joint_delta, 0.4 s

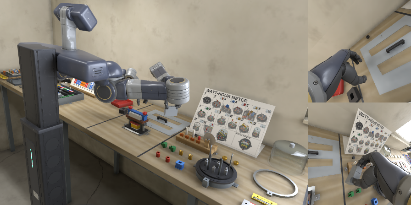R joints 64 99 -83 112 64 -90 85, 478 -299 202, 0 1 -100, 80 -59 -1, 39, tips 15 14 124, 24 68 125, 6 67 125, -10 43 56, -22 42 51. L joints 16 77 -83 80 43 -77 64, 592 22 102, -1 1 -100, -100 1 1, 48, tips 15 -15 124, 24 -78 125, 6 -78 125, -10 -40 66, -22 -39 60. Torso joints 585. Base. Camera -559 -935 658, 75 56 -34, 62 -78 9

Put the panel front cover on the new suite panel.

R500500501501501499500485t501521497i499490497m500488496r500499500l501499501 L254532523231506544499499t500499500i500500500m500500500r500500499l500500500 B500500500
